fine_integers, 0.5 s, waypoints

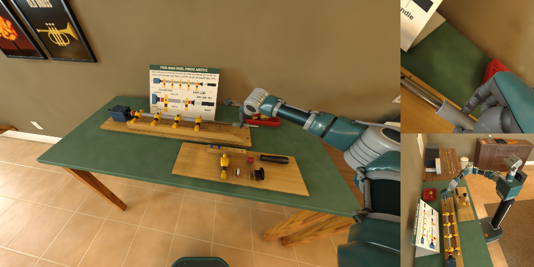R 675 -216 73, -1 -1 -100, 99 -16 0, 9, tips 16 28 124, 16 59 126, 7 46 62, -10 43 56, -22 42 51. Base. Head 0 44. Camera 136 -4 526, 72 0 -70, 0 -100 0
67467,-21623,7335,23896,20321,-196,915,1559,2814,12436,1571,5902,12582,673,4555,6248,-1009,4326,5561,-2197,4209,5097,0,0,0,-15,7685

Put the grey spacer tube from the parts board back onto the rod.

69601,-9876,7379,23871,20311,-165,0,1793,4577,11910,1846,4066,11895,667,4473,6321,-1020,4352,5532,-2158,4212,5113,1,-25,2,-17,7684
